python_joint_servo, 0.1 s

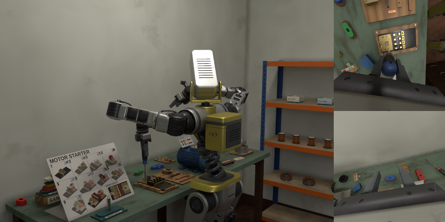R joints 134 73 -111 125 -109 69 56, 484 -291 424, 78 0 -62, 0 -100 0, 50. L joints 102 26 -109 103 -79 70 -40, 411 54 194, -3 -9 -100, -92 39 -1, 32. Torso joints 472. Base. Camera -972 1449 717, 65 -75 -14, -75 -66 0
right.servo_j([2.339, 1.268, -1.936, 2.174, -1.898, 1.196, 0.979])
right.gripper.move(0.050)
left.servo_j([1.779, 0.453, -1.899, 1.793, -1.378, 1.219, -0.701])
left.gripper.move(0.032)
torso.move(0.472)
base.move(0.000, 0.000, 0.000)

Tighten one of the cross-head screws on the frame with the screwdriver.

right.servo_j([2.339, 1.269, -1.936, 2.174, -1.899, 1.196, 0.979])
left.servo_j([1.807, 0.456, -1.929, 1.834, -1.422, 1.177, -0.142])
left.gripper.move(0.023)
